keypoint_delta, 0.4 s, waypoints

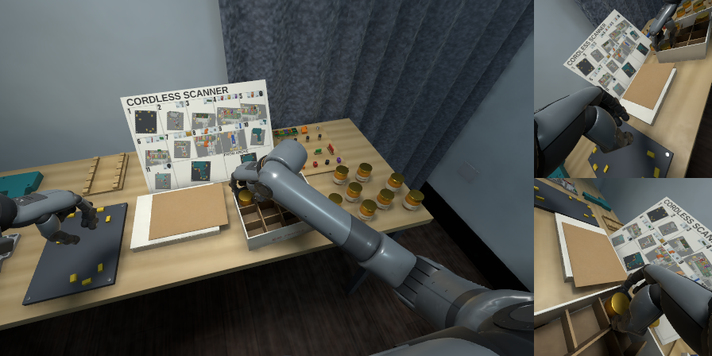R -59 545 432, -4 100 3, -81 -5 58, 23, tips 16 19 123, 26 73 125, 6 45 63, -14 42 56. L -391 447 258, 0 100 -2, -29 -2 -96, 20, tips 16 -29 123, 25 -65 125, 6 -65 125, -13 -40 67. Base. Camera 611, 0 74 67, 100 0 0

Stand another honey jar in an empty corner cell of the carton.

R522457505504500492499500505t501496500i500504500m500499502r500499502 L499500501502501504499500495t500500500i500500500m500500500r500500500 B500500500
